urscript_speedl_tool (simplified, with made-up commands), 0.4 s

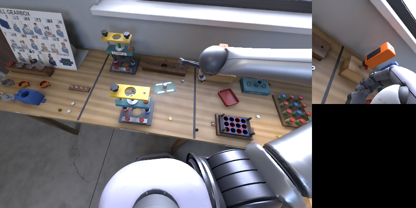R 197 414 341, 0 100 0, 57 0 82, 26, tips 13 19 105, 20 57 106, 6 57 105, -8 35 48. Base. Head -6 63. Camera 615, 0 89 45, 100 0 0

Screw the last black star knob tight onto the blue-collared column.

speedl(in_tool([0.117, -0.116, -0.056, 0.00, -0.01, -1.15]), a=5)
rq_move(219)
set_thumb([0.000, 0.000, 0.000])
set_index([0.000, 0.000, 0.000])
set_middle([0.000, 0.000, 0.000])
set_ring([0.000, 0.000, 0.000])
set_base([0.000, 0.000, 0.000])
set_head([0.00, 0.00])
